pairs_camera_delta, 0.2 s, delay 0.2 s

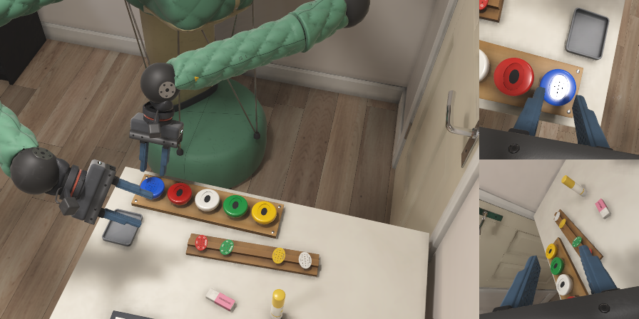R -194 96 1093, 89 36 29, -41 91 11, 50. L -200 19 1291, -15 88 44, -97 -21 10, 36. Camera 1101, 1 -63 -78

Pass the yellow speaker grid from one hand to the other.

R: position x=+76 y=+11 z=+10 rotation rx=-6.6 ry=-10.9 rz=+0.9 | L: position x=+25 y=-27 z=-12 rotation rx=+6.5 ry=-14.3 rz=+2.6
